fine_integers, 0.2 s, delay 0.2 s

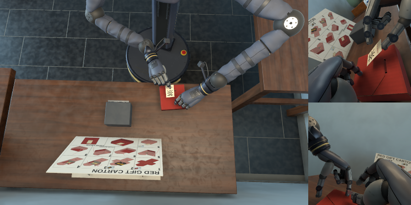R 442 195 99, 46 70 -54, 61 20 77, 8, tips 15 30 125, 16 62 125, 7 43 74, -10 41 66, -21 39 59. L 483 281 48, 16 -15 -98, -71 68 -21, 51, tips 15 3 124, 20 -81 128, 7 -44 74, -10 -40 66, -22 -39 60. Camera 777 234 1075, -23 -8 -97, -33 94 0
44220,19457,9858,12876,23698,14591,772,1486,2987,12470,1556,6193,12511,658,4325,7412,-1024,4072,6557,-2119,3947,5926,48303,28103,4809,-11950,27956,-3020,5061,1467,336,12434,1971,-8089,12795,660,-4360,7444,-996,-4021,6588,-2160,-3924,5967

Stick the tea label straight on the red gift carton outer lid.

44228,19452,9823,12878,23701,14585,733,1486,2986,12370,1604,6103,12514,650,4257,7351,-1029,4072,6551,-2082,3951,5944,48262,28229,4689,-11937,28022,-2895,5545,1463,327,12436,1734,-9177,12687,662,-4364,7366,-997,-4022,6566,-2146,-3926,5898
